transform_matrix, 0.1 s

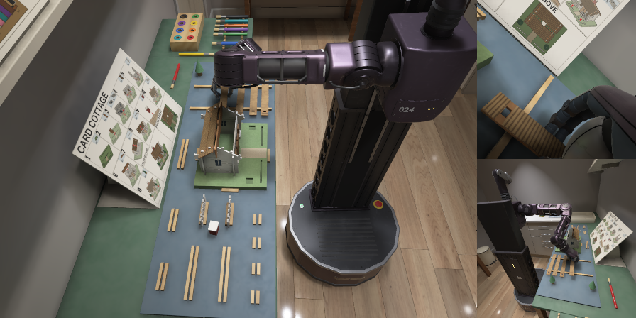R -180 -525 48, 0 0 -100, -5 -100 0, 22, tips 13 22 104, 20 56 106, 6 56 105, -8 34 49, -18 33 44. Base. Camera 740 -430 877, -60 -4 -80, 0 100 -5
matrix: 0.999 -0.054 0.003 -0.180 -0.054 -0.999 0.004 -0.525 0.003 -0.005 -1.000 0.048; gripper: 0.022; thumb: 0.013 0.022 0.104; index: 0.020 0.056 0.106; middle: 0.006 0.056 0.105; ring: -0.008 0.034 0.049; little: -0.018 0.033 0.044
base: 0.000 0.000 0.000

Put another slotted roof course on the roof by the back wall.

matrix: 0.999 -0.054 0.003 -0.180 -0.054 -0.999 0.005 -0.524 0.003 -0.005 -1.000 0.051; gripper: 0.007; thumb: 0.014 0.033 0.101; index: 0.020 0.050 0.104; middle: 0.005 0.051 0.103; ring: -0.008 0.035 0.048; little: -0.018 0.034 0.044
